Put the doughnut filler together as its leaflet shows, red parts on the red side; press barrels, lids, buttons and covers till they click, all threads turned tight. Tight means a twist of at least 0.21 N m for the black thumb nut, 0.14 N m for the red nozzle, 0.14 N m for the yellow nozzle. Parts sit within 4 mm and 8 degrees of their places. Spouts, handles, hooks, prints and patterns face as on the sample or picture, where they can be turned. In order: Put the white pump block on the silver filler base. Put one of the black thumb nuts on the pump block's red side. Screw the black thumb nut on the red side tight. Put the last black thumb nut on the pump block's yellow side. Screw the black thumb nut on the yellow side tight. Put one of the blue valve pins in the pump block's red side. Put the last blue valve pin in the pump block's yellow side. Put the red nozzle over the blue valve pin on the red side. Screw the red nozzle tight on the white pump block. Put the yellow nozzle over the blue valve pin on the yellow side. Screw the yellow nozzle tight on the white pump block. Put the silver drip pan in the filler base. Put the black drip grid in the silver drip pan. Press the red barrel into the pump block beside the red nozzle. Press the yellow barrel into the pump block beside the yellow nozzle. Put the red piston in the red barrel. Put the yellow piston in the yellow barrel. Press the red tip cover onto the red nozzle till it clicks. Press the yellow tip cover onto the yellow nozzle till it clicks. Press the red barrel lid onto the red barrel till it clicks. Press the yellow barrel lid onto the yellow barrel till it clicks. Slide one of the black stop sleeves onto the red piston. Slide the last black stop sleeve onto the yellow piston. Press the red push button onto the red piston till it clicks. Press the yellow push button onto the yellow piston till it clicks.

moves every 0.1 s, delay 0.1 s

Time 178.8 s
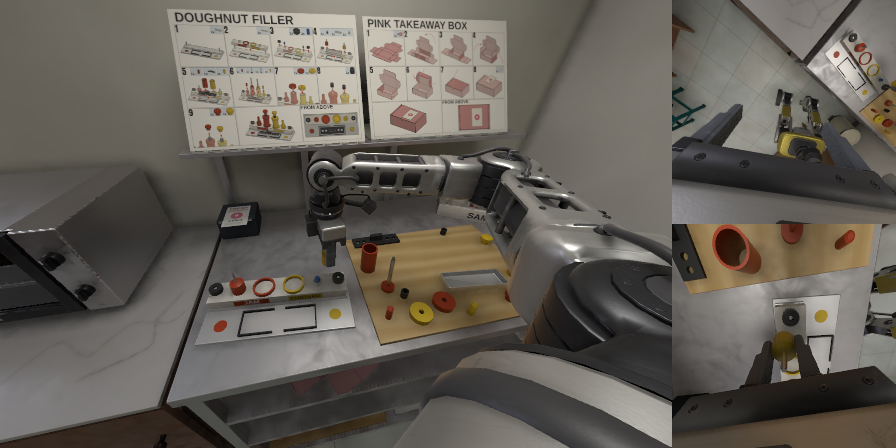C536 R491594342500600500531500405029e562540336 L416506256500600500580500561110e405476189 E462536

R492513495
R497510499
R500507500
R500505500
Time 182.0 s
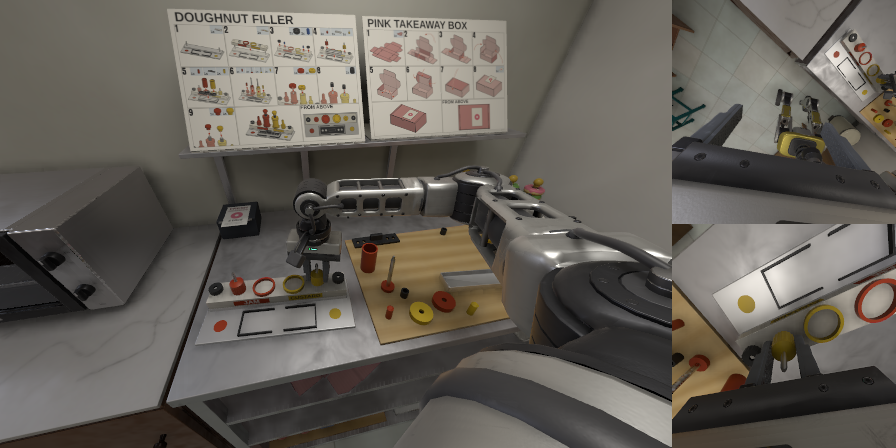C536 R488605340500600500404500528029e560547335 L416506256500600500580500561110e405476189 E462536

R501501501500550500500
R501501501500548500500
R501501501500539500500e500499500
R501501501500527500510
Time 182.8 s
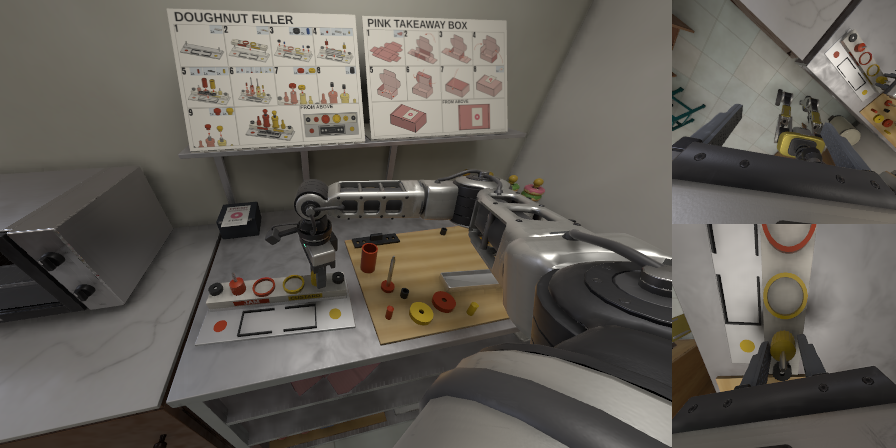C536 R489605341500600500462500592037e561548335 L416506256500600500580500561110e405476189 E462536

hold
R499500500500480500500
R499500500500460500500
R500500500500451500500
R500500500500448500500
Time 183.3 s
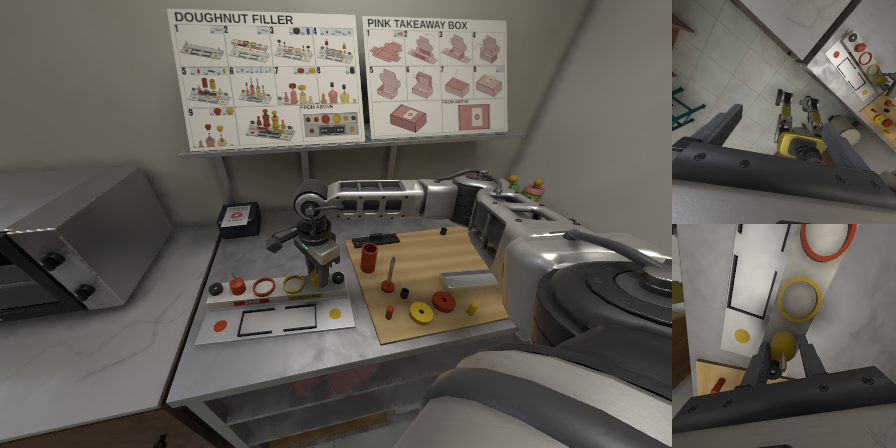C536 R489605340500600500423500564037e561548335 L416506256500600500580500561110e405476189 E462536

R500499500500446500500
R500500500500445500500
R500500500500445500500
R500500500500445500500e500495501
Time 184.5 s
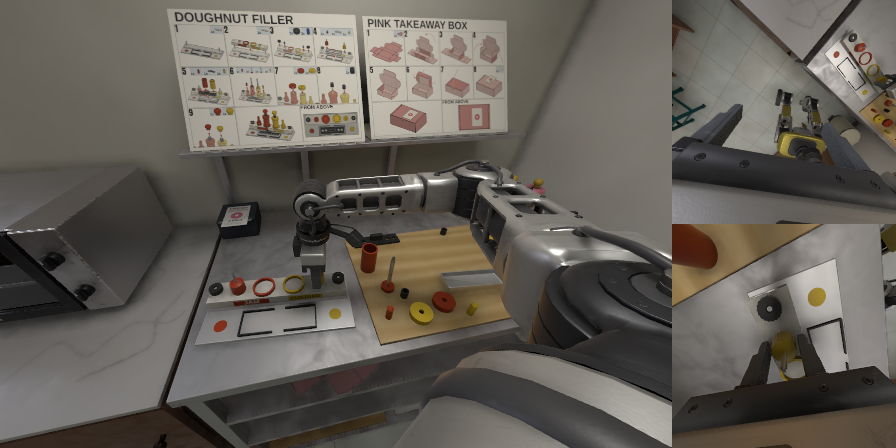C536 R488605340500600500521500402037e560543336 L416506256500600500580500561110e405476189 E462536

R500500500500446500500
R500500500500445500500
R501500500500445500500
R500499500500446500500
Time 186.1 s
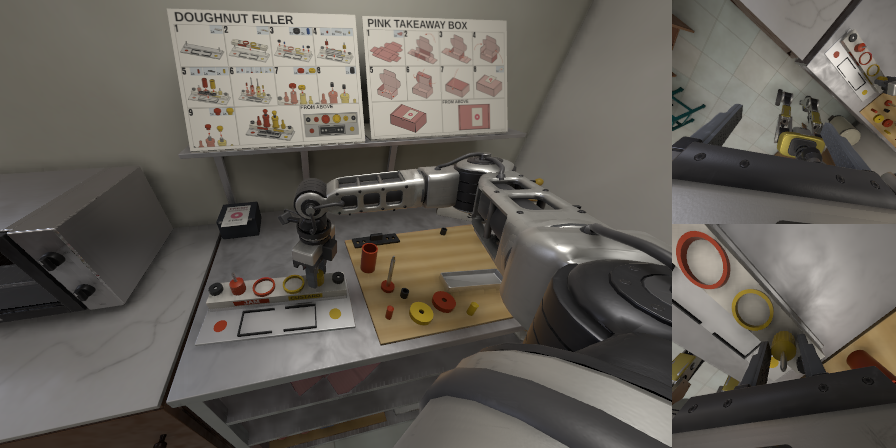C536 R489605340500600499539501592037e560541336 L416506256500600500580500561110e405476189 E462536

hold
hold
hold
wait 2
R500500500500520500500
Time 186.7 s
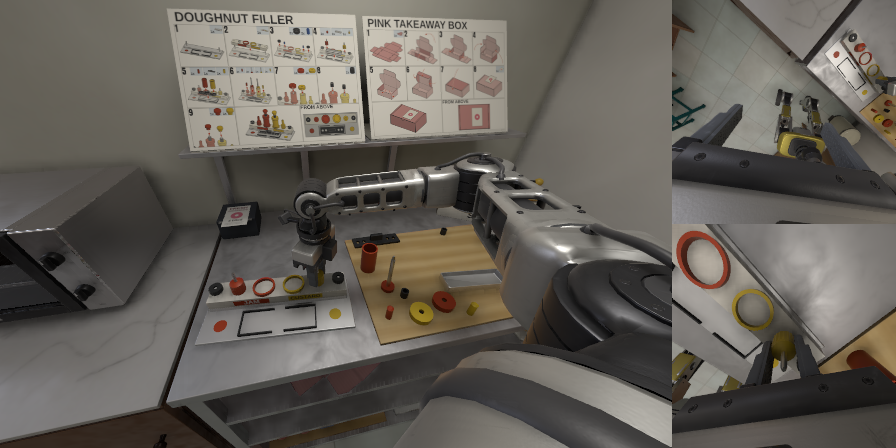C536 R488605340500600500539501592029e560541336 L416506256500600500580500561110e405476189 E462536

R500500500500540500500
R500500500500549500500
R500500500500553500500e501499500
R500500500500554500500
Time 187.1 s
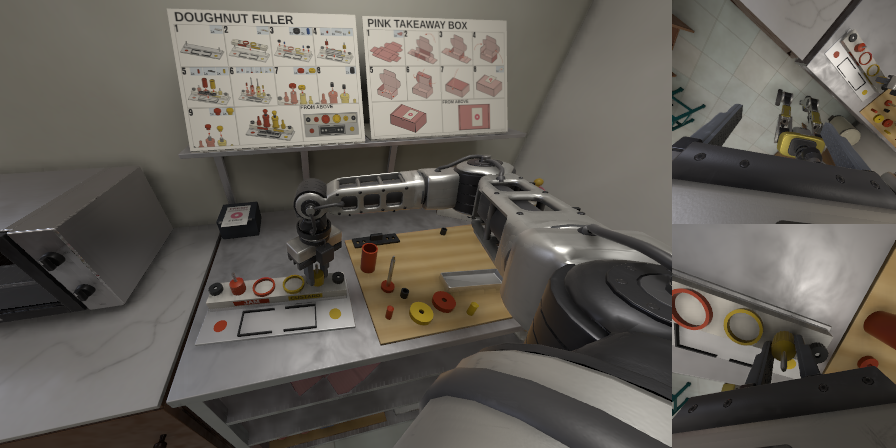C536 R488605340500600500588500547029e560542336 L416506256500600500580500561110e405476189 E462536

R500500500500555500500
R500500500500555500500
R500500500500555500500
R500500500500555500500
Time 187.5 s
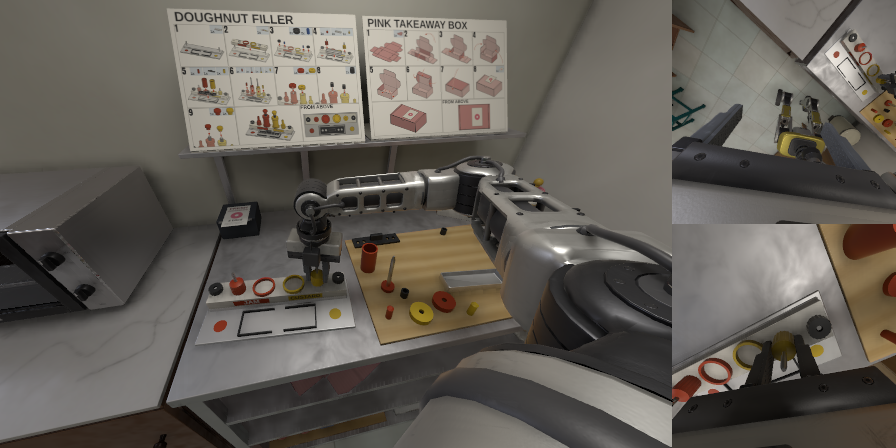C536 R488605340500600500594500466029e560543336 L416506256500600500580500561110e405476189 E462536

R500500500500554500500
R500500500500554500500e500500500
R500500500500555500500
R500500500500555500500
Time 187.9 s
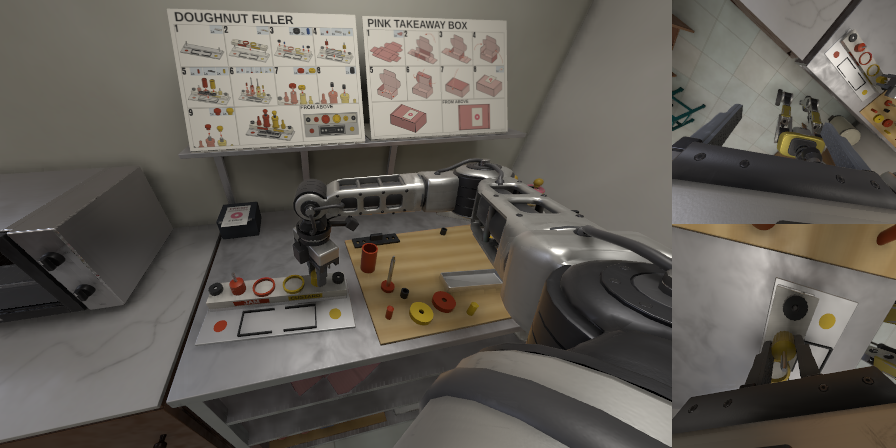C536 R489605340500600500539500408029e560544336 L416506256500600500580500561110e405476189 E462536

R500500500500555500500
R500500500500555500500
R500500500500555500500
R500500500500555500500e500500500
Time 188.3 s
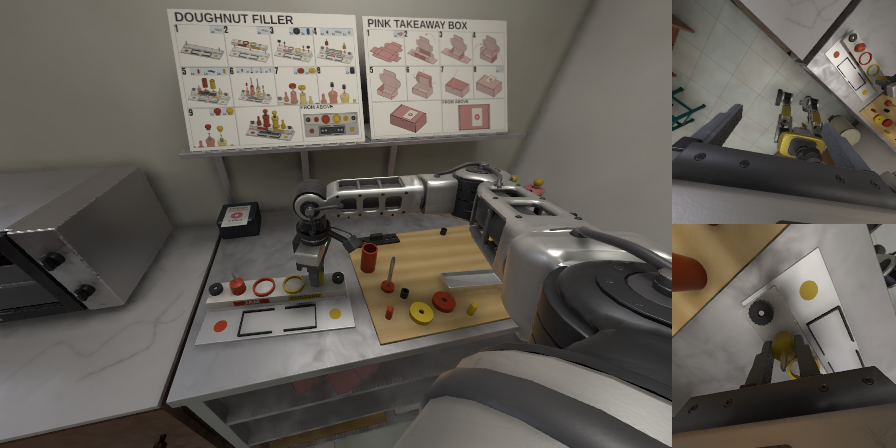C536 R489605340500600500459500409029e560545335 L416506256500600500580500561110e405476189 E462536

R500500500500555500500
R500500500500555500500
R500500500500554500500
R500500500500554500500
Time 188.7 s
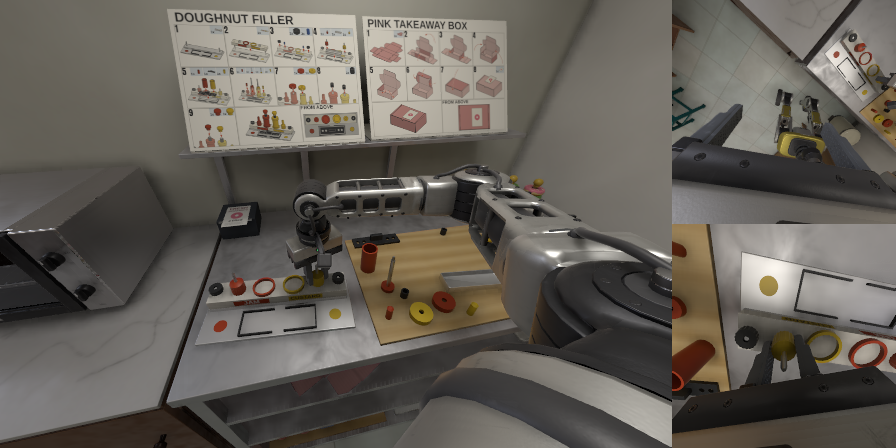C536 R489605340500600500405500468029e560546335 L416506256500600500580500561110e405476189 E462536

R500500500500555500500
R500500500500555500500e501500500
R500500500500555500500
R500500500500555500500
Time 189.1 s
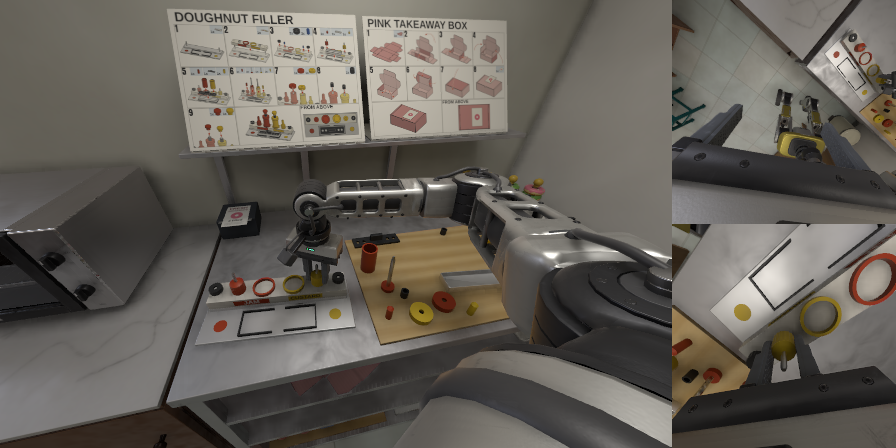C536 R489605340500600500412500548029e560547335 L416506256500600500580500561110e405476189 E462536

R500500500500553500500
R500500500500542500500
R500500500500529500510
R500500500500515500508
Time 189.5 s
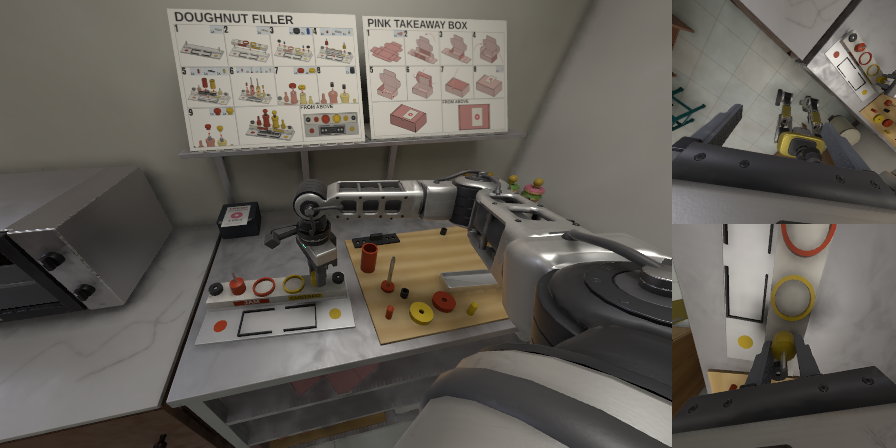C536 R489605340500600500458500591039e560549335 L416506256500600500580500561110e405476189 E462536

R500500500500505500500
hold
hold
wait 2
R500500500500480500500
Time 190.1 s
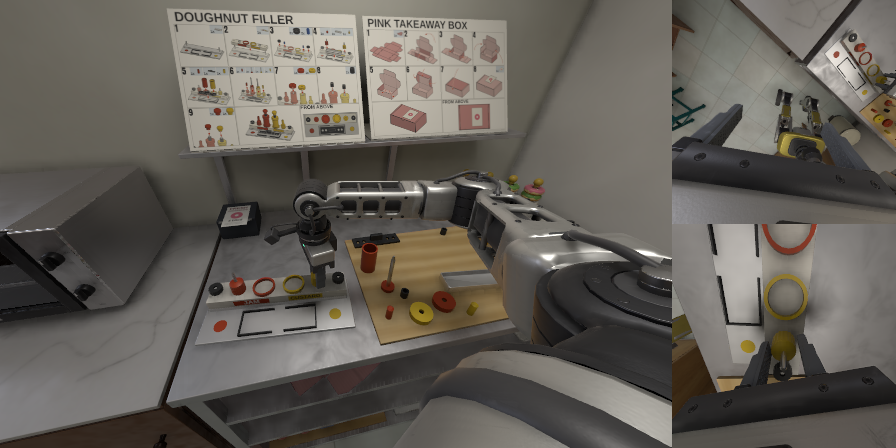C536 R488605340500600500462500593037e560549335 L416506256500600500580500561110e405476189 E462536

R500500500500460500500
R500500500500451500500
R500500500500447500500e500495501
R500500500500446500500
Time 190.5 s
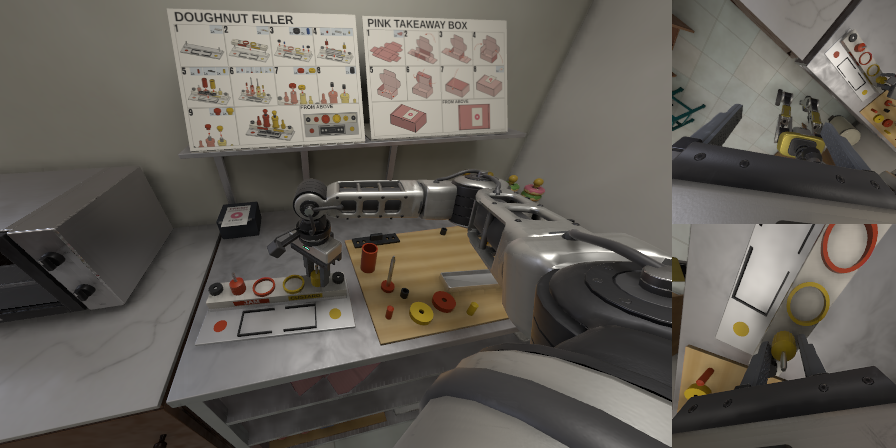C536 R489605340500600500412501547037e560548335 L416506256500600500580500561110e405476189 E462536

R500500500500446500500
R500500500500445500500
R500500500500445500500
R500500500500445500500
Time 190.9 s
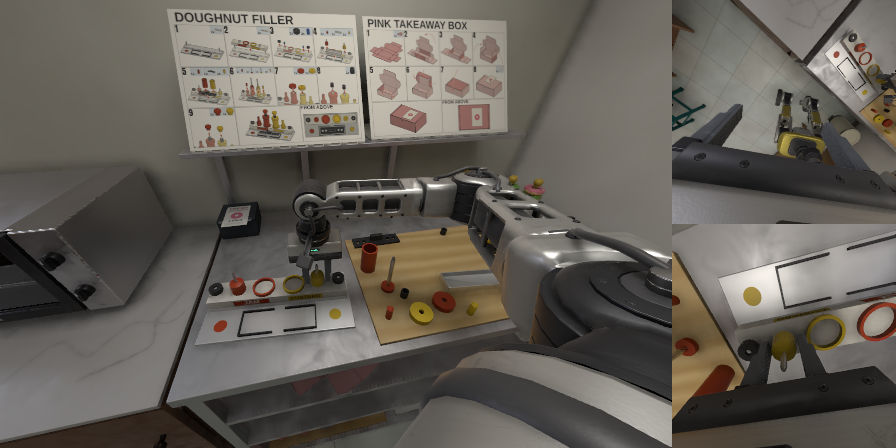C536 R488606340501600500405501467037e560547335 L416506256500600500580500561110e405476189 E462536

R500500500500445500500e501494501
R501500500500445500500
R500500500500446500500
R500500500500446500500
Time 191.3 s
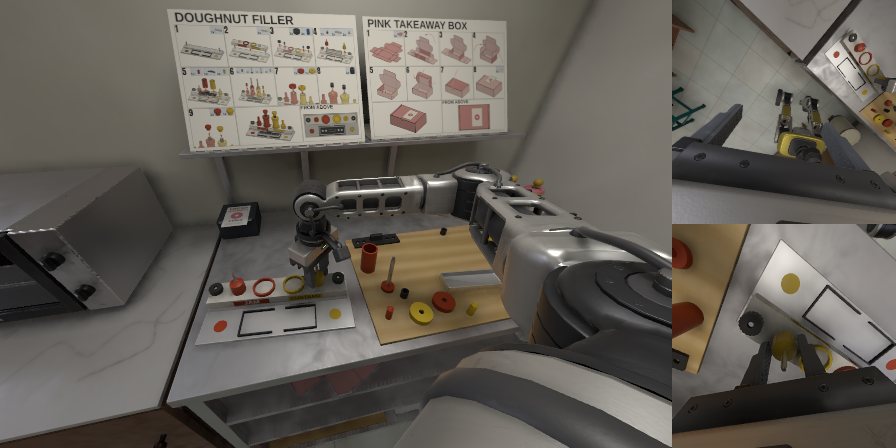C536 R489606340501600500460501408037e560545335 L416506256500600500580500561110e405476189 E462536

R500500500500445500500
R500500500499445500500
R500500500499445500500
R500500500500445500500
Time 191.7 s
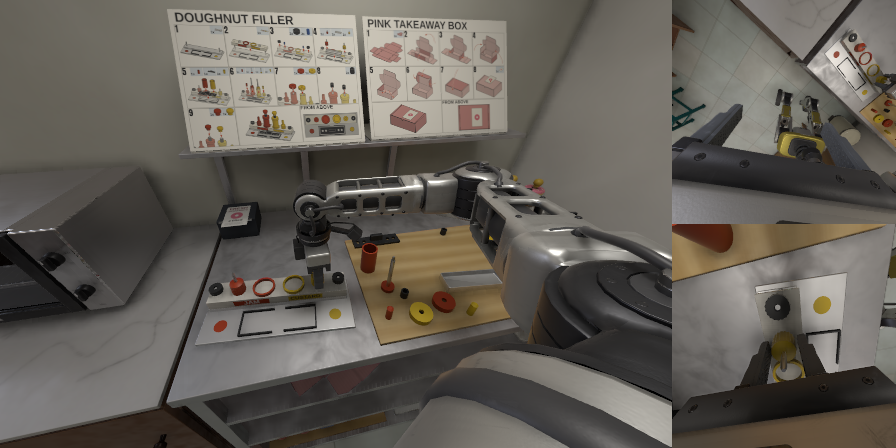C536 R489606340500600500540500409037e560544336 L416506256500600500580500561110e405476189 E462536

R500500500500446500500e500494501
R500500501500446500500
R500500501500445500500
R500500500500445500500
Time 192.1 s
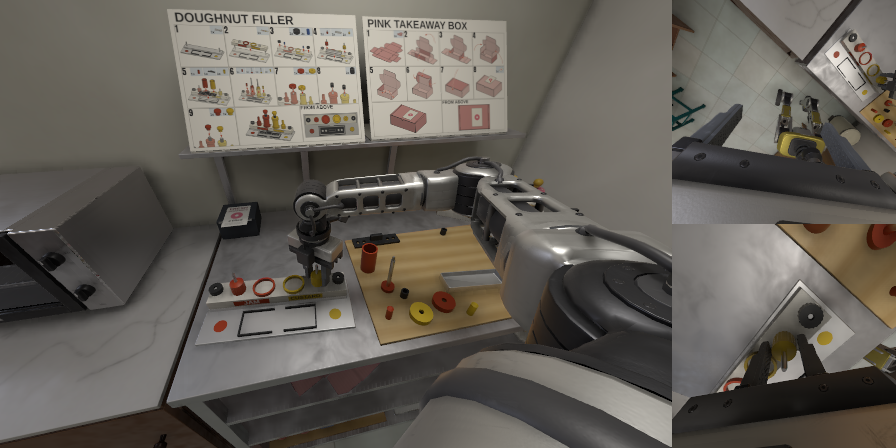C536 R489606340500600500595500468037e560543336 L416506256500600500580500561110e405476189 E462536

R500500500500445500500
R500500500500445500500
R500500500500446500500
R500500500500446500500
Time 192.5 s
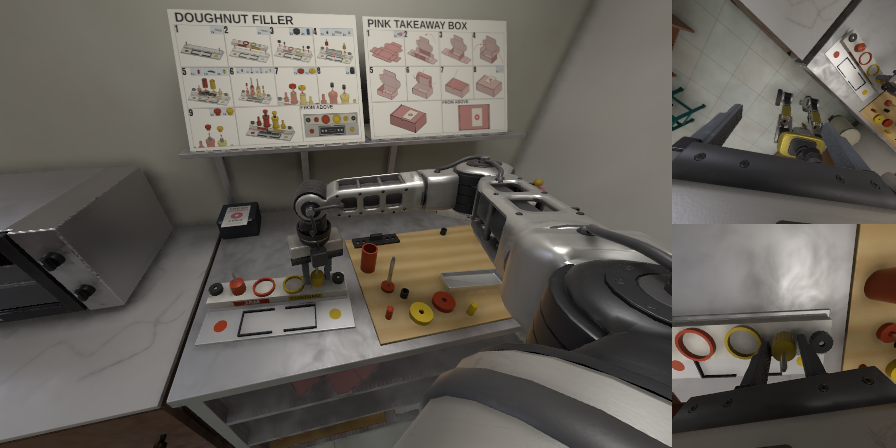C536 R489606340500600500588500548037e560542336 L416506256500600500580500561110e405476189 E462536

R500500500500447500500
R500500500500458500500e499494501
R500500500500471500500
R500500500500485500500
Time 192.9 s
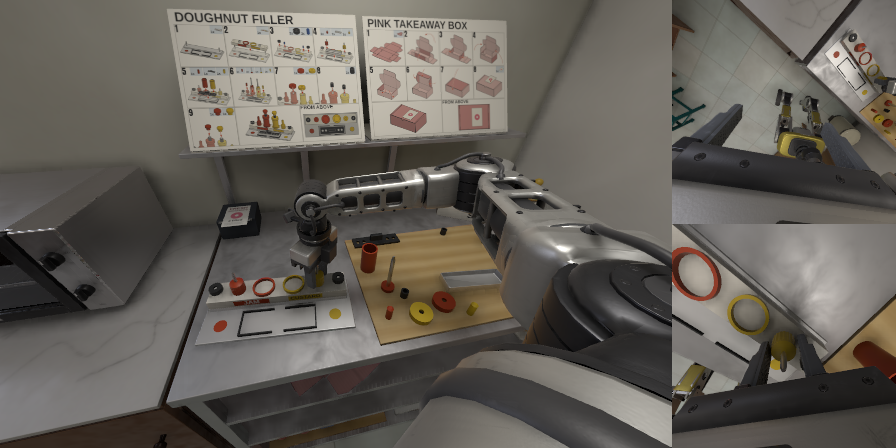C536 R488605340500600500543500590037e560540336 L416506256500600500580500561110e405476189 E462536

R500500500500495500500
hold
R500500500500500500463
hold
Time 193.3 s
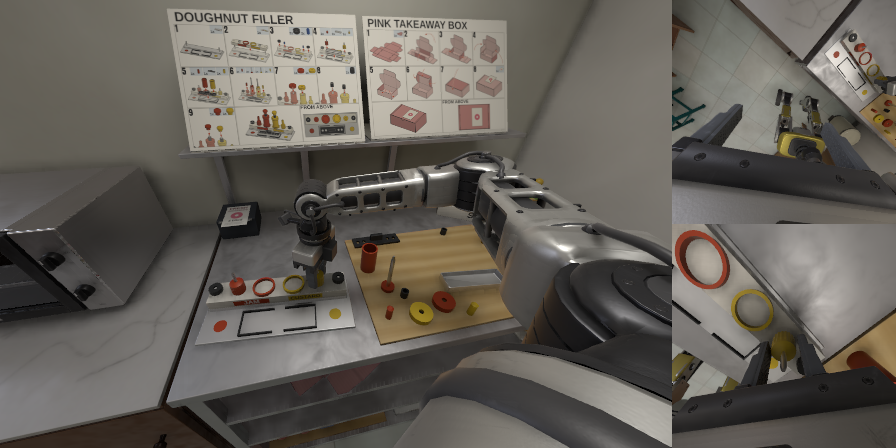C536 R488605340500600500538500592032e560540336 L416506256500600500580500561110e405476189 E462536

hold
hold
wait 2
R500500500500520500500
R500500500500540500500
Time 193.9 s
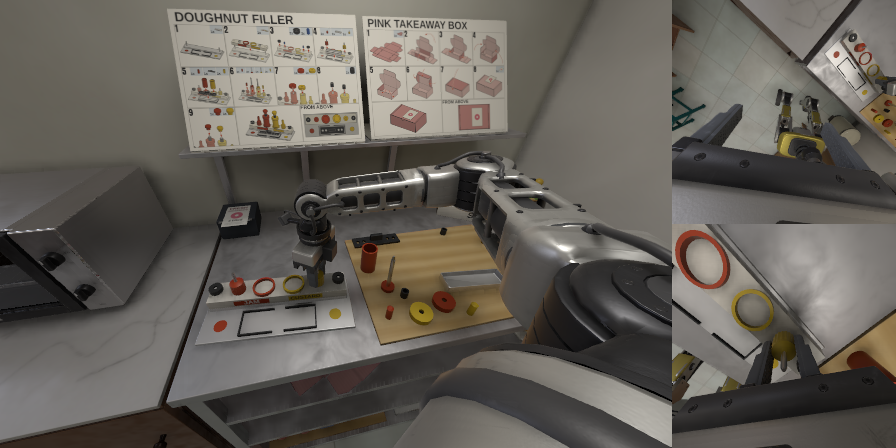C536 R488605340500600500549500587029e560541336 L416506256500600500580500561110e405476189 E462536

R500500500500549500500
R500500500500553500500
R500500500500555500500
R500500500500555500500
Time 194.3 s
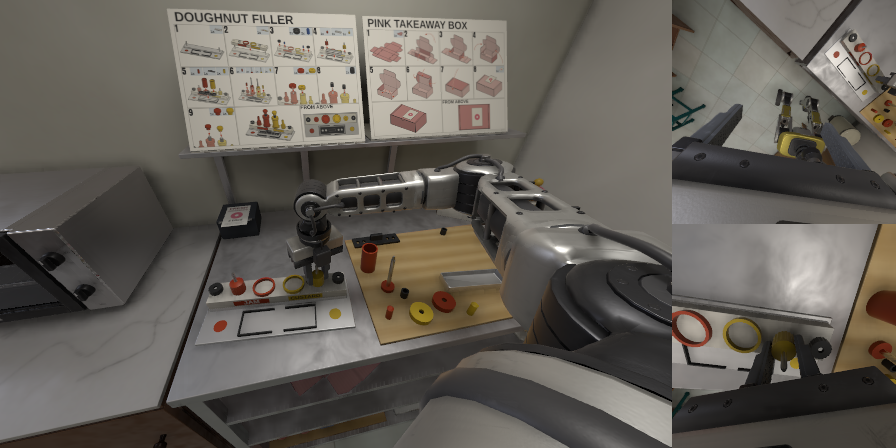C536 R488606340500600500596500528029e560542336 L416506256500600500580500561110e405476189 E462536

R500500500500554500500
R500500500500554500500
R500500500500555500500e500500500
R500500500500555500500
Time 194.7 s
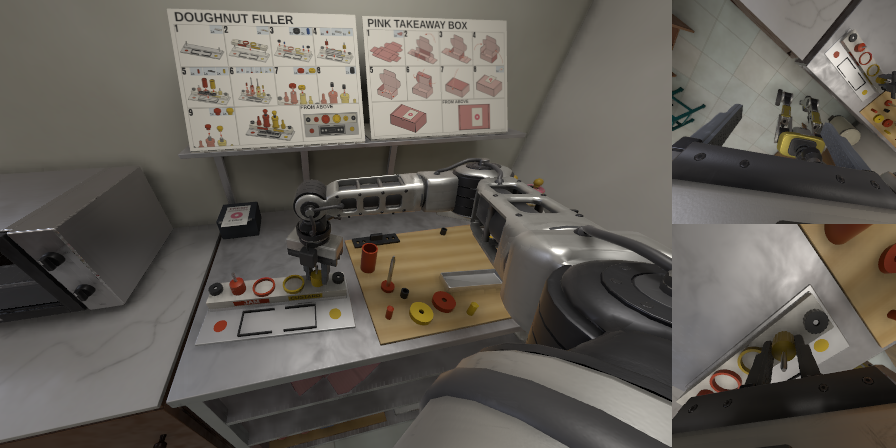C536 R489606340500600500586500448029e560543336 L416506256500600500580500561110e405476189 E462536

R500500500500555500500
R500500500500555500500
R500500500500555500500
R500500500500555500500
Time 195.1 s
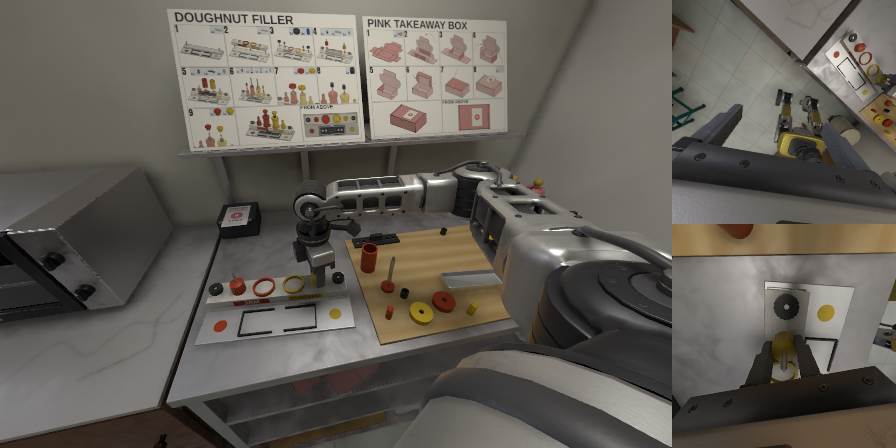C536 R489606340500600500520500402029e560545336 L416506256500600500580500561110e405476189 E462536

R500500500500555500500e501499500
R500500500500555500500
R500500500500554500500
R500500500500554500500
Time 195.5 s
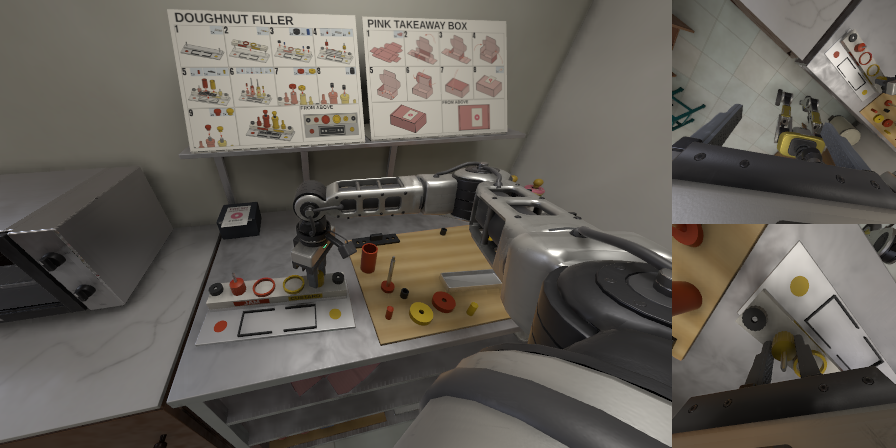C536 R489606340500600500441500419029e560545335 L416506256500600500580500561110e405476189 E462536

R500500500500555500500
R500500500500555500500
R500500500500555500500
R500500500500555500500e500500500
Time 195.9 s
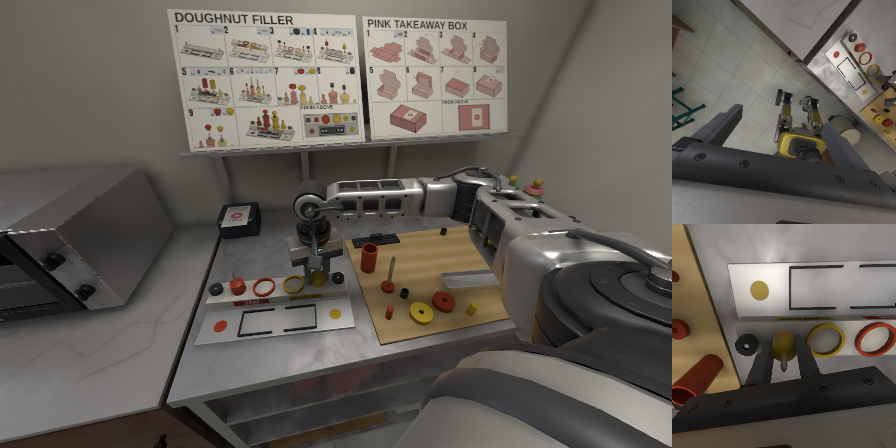C536 R489606340500600500401500488029e560547335 L416506256500600500580500561110e405476189 E462536

R500500500500555500500
R500500500500555500500
R500500500500555500500
R500500500500552500500
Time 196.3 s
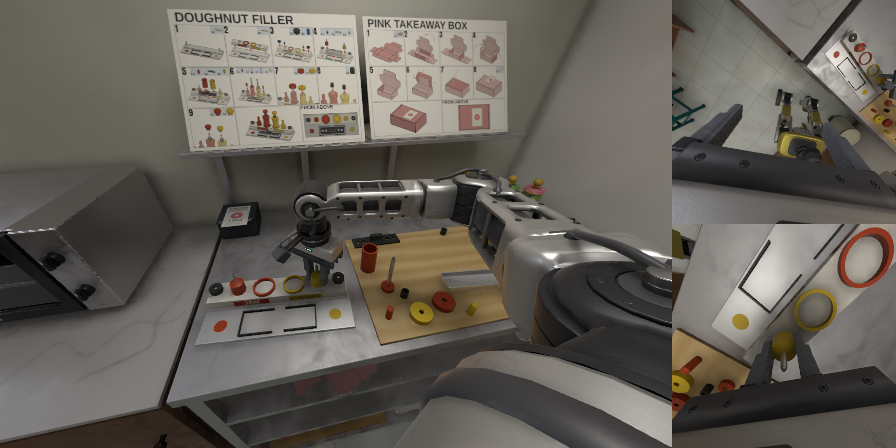C536 R488606340500600500424500565029e560548335 L416506256500600500580500561110e405476189 E462536

R500500500500542500500
R500500500500529500510
R500500500500515500508
R500500500500505500500
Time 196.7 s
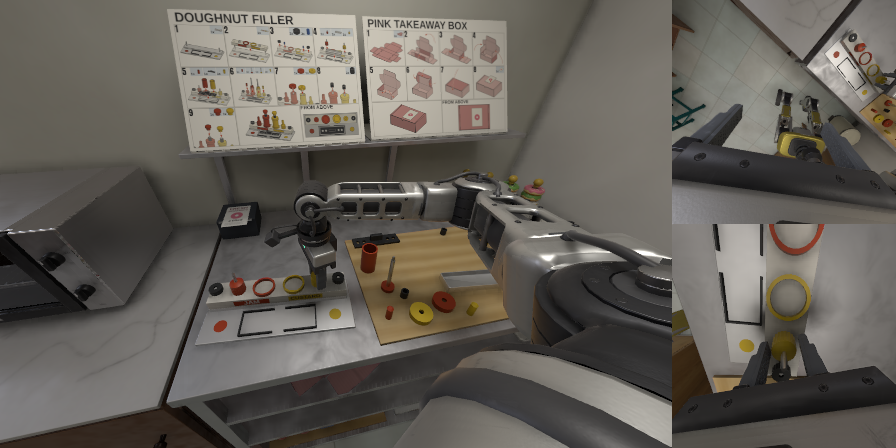C536 R488606340500600500461500592037e561549334 L416506256500600500580500561110e405476189 E462536

hold
hold
hold
R500500500500480500500
R500500500500460500500
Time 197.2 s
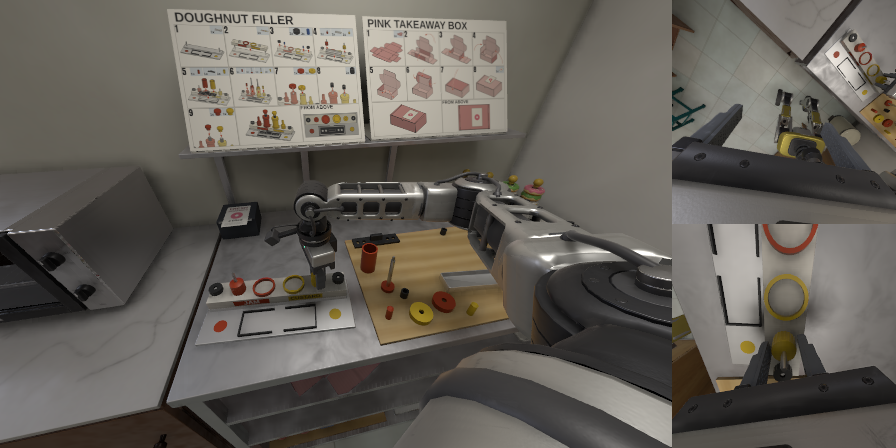C536 R488606340500600500451500587037e561549334 L416506256500600500580500561110e405476189 E462536

R500500500500451500500e498493502
R500500500500448500500
R500499500500446500500
R501500500500445500500
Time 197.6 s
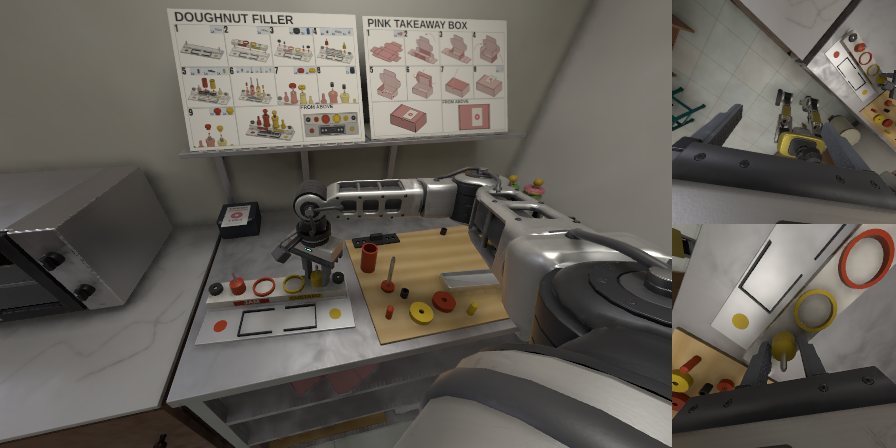C536 R488606340500600499404500529037e560547335 L416506256500600500580500561110e405476189 E462536

R500500500500445500500
R500500500500445500500
R500500500500445500500
R500500500500445500500
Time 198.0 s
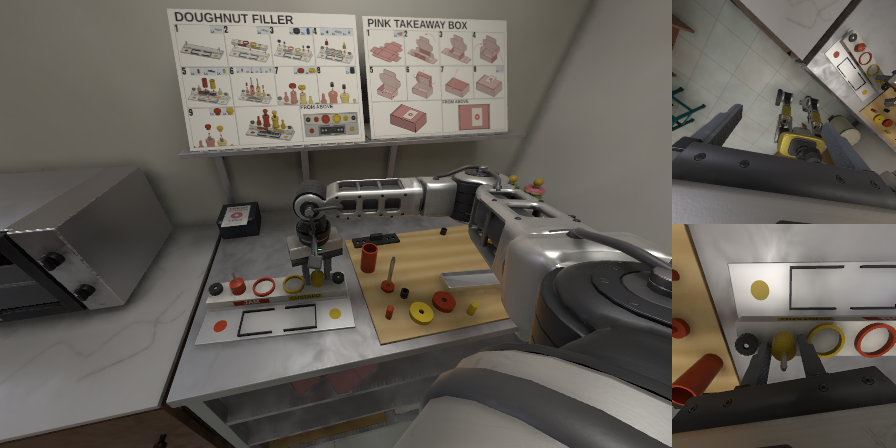C536 R489606340501600500414500448037e560546335 L416506256500600500580500561110e405476189 E462536

R500500500500446500500
R500500500500446500500e501494501
R500500500500445501500
R500500500500445501500
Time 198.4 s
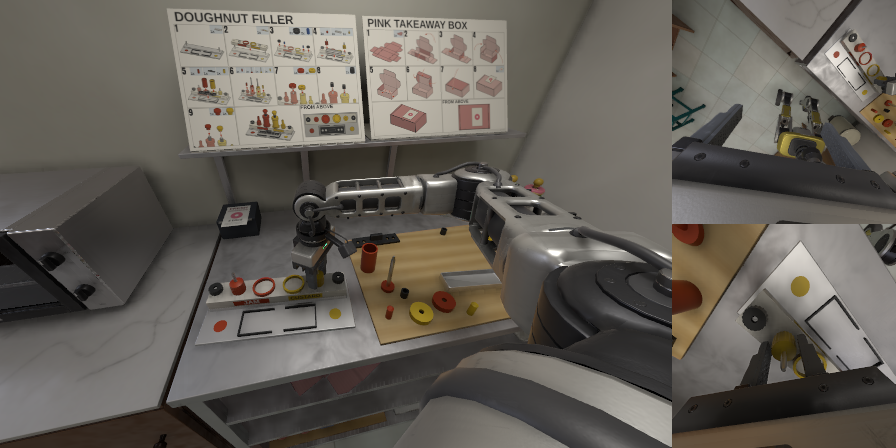C536 R489606340500600500480500402037e560544336 L416506256500600500580500561110e405476189 E462536

R500500500500445500500
R500500501500445500500
R500500500500446500500
R500500500500446500500
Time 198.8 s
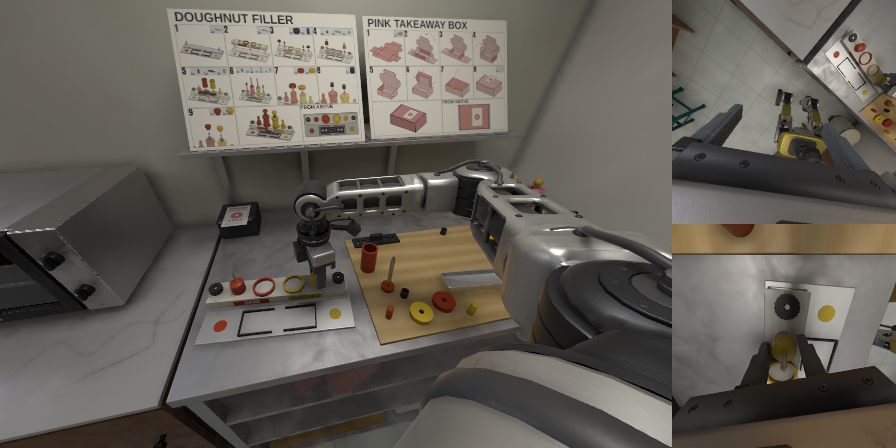C536 R489606340500600500558500419037e560544336 L416506256500600500580500561110e405476189 E462536

R500500500500445500500
R500500500500445500500e499494501
R500500500500445500500
R500499500500446500500
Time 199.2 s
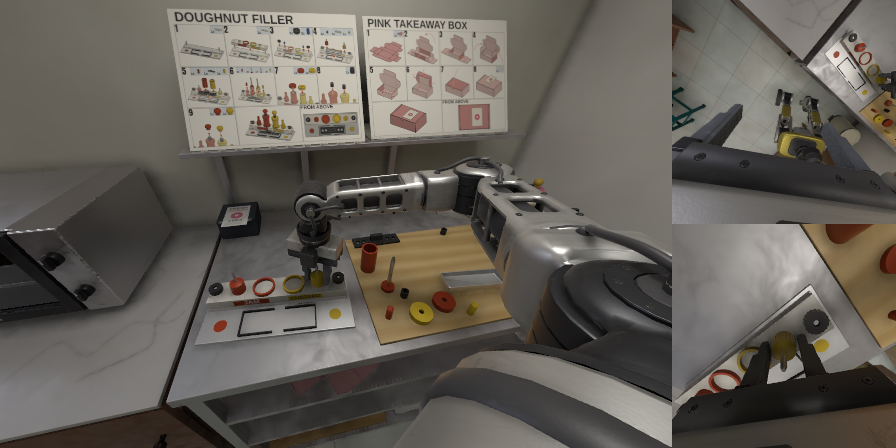C536 R488606340500600500599500488037e560542336 L416506256500600500580500561110e405476189 E462536

R500500500500446500500
R500500500500445500500
R500500500500445500500
R500500500500447500500
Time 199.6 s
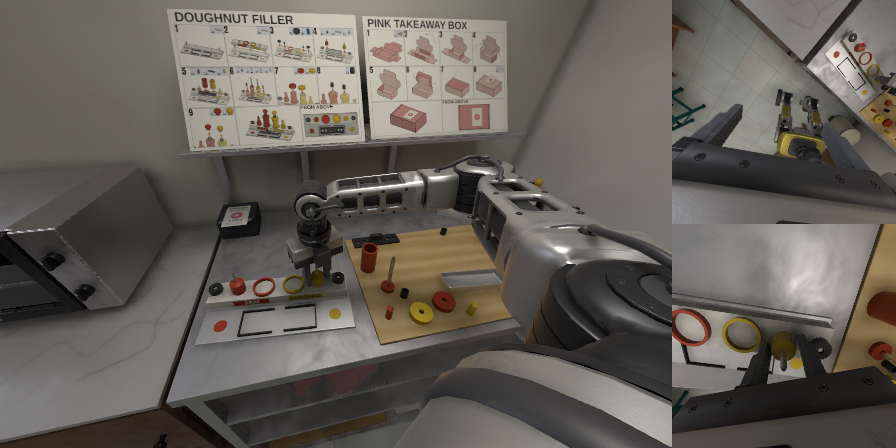C536 R489606340500600500576500565037e560542336 L416506256500600500580500561110e405476189 E462536

R500500500500458500500
R500500500500471500500
R500500500500485500500
hold
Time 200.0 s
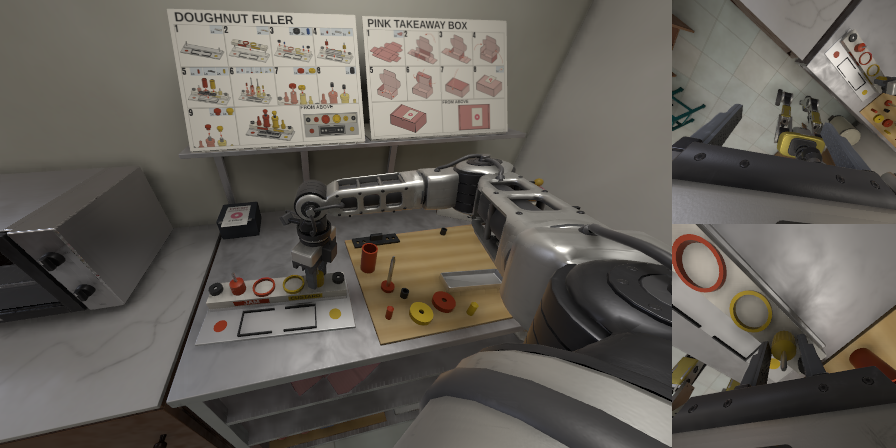C536 R489606340500600500539501592037e560542336 L416506256500600500580500561110e405476189 E462536

hold
R500500500500500500463
hold
hold
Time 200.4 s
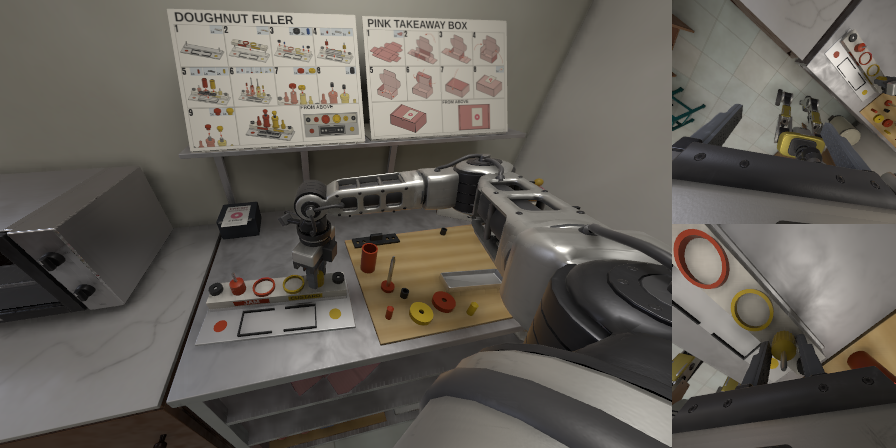C536 R489606340500600500538501592029e560542336 L416506256500600500580500561110e405476189 E462536

hold
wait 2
R500500500500519500500e501498500
R500500500500539500500
R500500500500548500500
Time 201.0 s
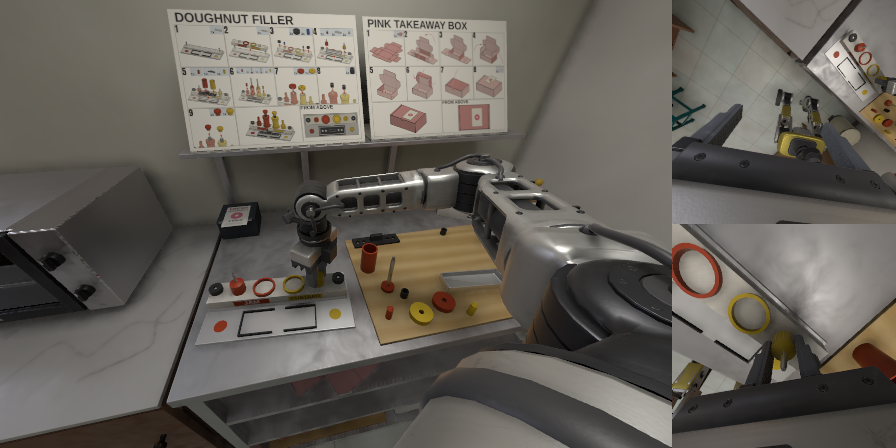C536 R489606340500600500563500578029e560542336 L416506256500600500580500561110e405476189 E462536

R500500500500551500500
R500500500500553500500
R500500500500553500500
R500500500500553500500e501500500
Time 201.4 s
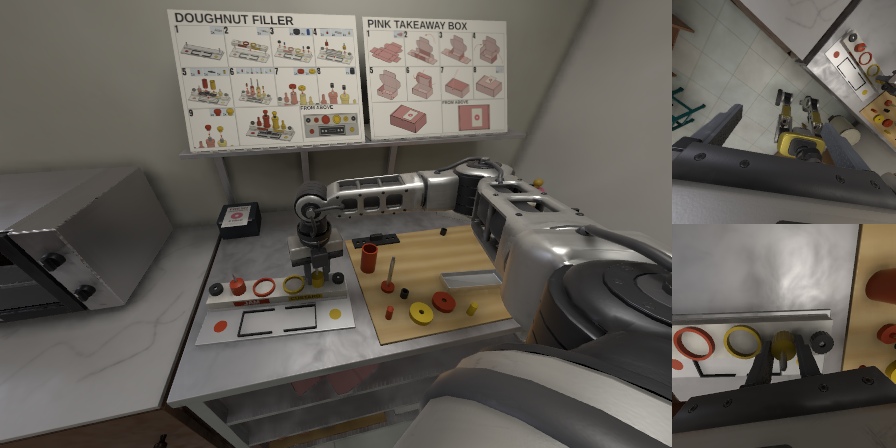C536 R489606340500600500599500511029e560543336 L416506256500600500580500561110e405476189 E462536

R500500500500554500500
R500500500500554500500
R500500500500553500500
R500500500500553500500
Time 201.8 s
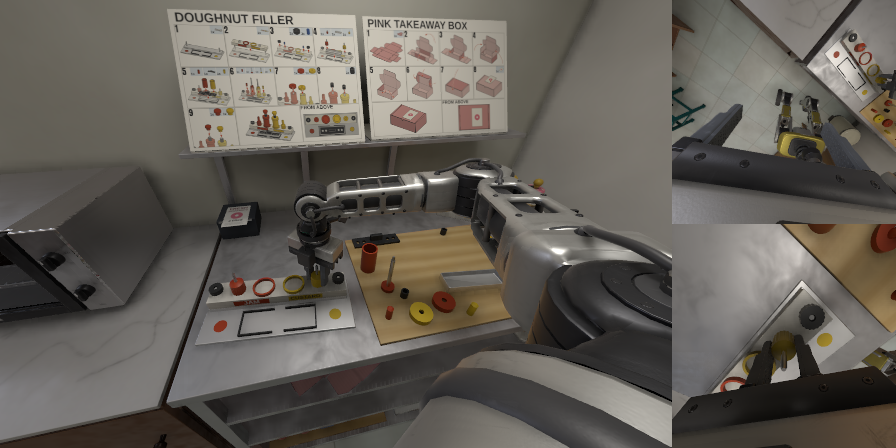C536 R488606340500600500577500436029e560544336 L416506256500600500580500561110e405476189 E462536

R500500500500553500500e500500500
R500500500500553500500
R500500500500553500500
R500500500500554500500
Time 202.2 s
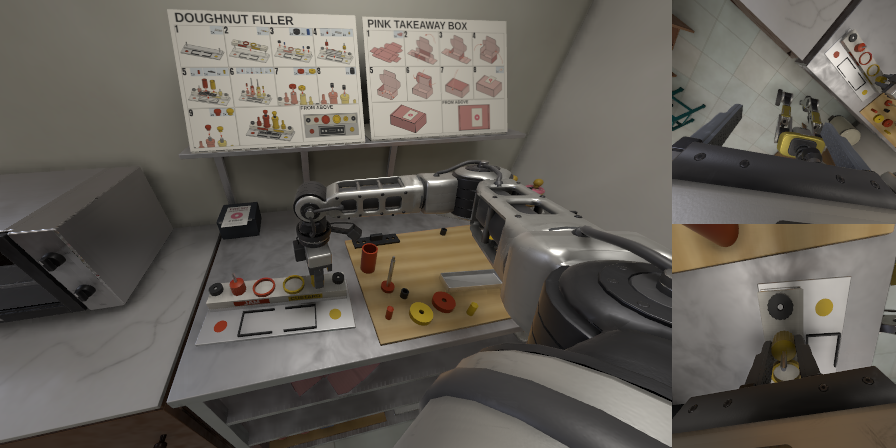C536 R488606340500600500507500400029e560545335 L416506256500600500580500561110e405476189 E462536

R501500500500554500500
R501500500500553500500
R500500500500553500500e500501500
R500500500500553500500
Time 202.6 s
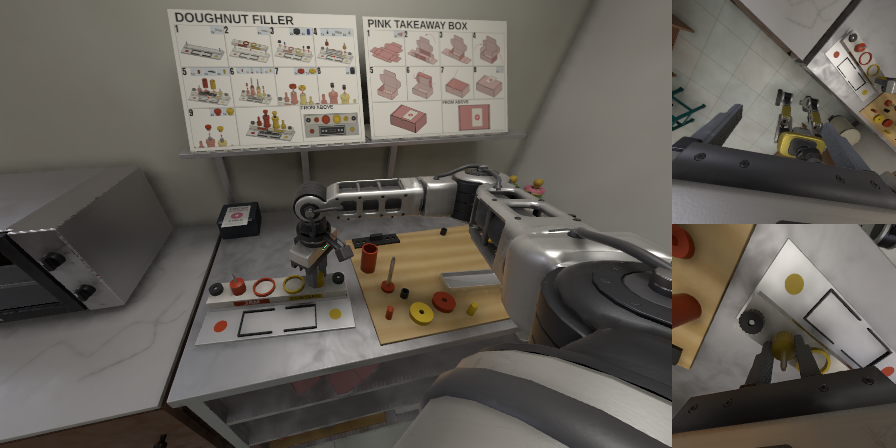C536 R489606340500600500433500426029e560546335 L416506256500600500580500561110e405476189 E462536

R500500500500553500500
R500500500500553500500
R500500500500554500500
R500500500500554500500e501500500
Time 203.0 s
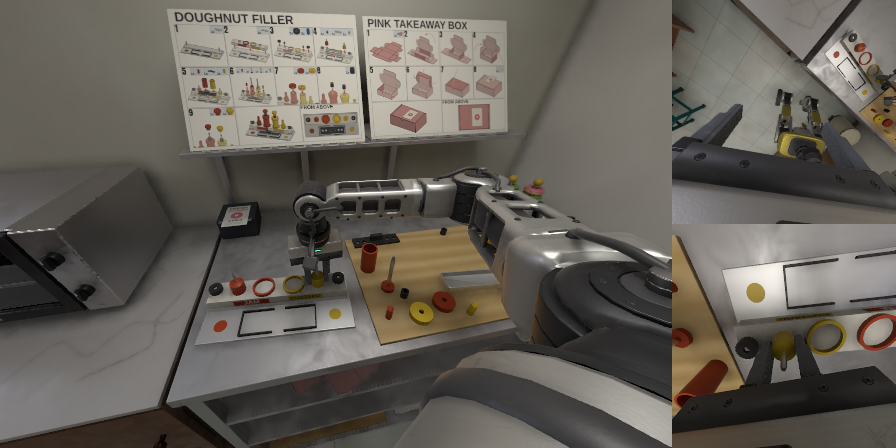C536 R489606340500600500400500497029e560547335 L416506256500600500580500561110e405476189 E462536

R500500500500553500500
R500500500500553500500
R500500500500552500500
R500500500500542500500
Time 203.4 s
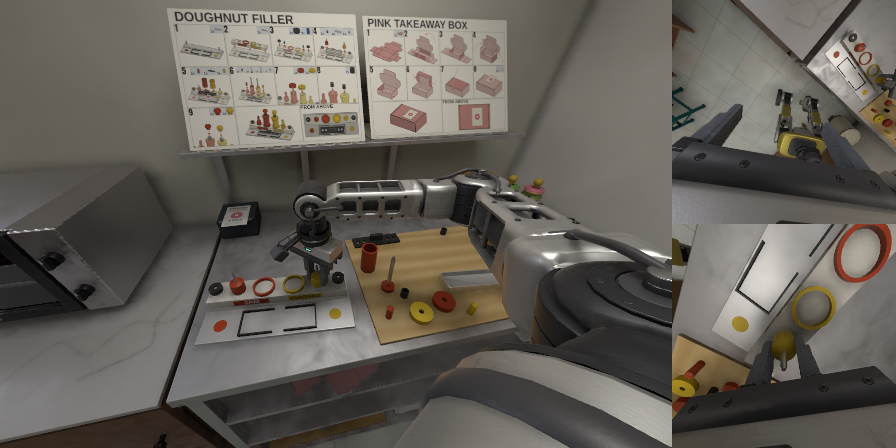C536 R489606340500600500427500568030e560548335 L416506256500600500580500561110e405476189 E462536

R500500500500530500500
R500500500500516500500
hold
R500500500500503500500
